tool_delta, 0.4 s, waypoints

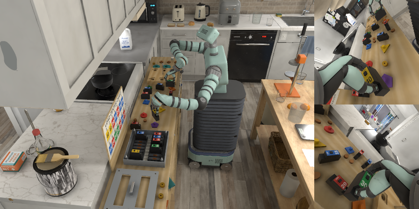R 68 1030 1758, 0 100 -1, -99 0 12, 43, tips 13 11 104, 17 66 105, 4 67 105. L -56 1032 1340, 0 100 0, 42 0 -91, 43, tips 12 -11 105, 17 -66 105, 3 -67 105. Base. Camera 2012, -2 58 81, 100 4 0

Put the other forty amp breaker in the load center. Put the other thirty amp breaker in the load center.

R500500500500500500485t501520496i500486498m500491498 L500500500500500500485t501479496i500514498m500508499 B506629503
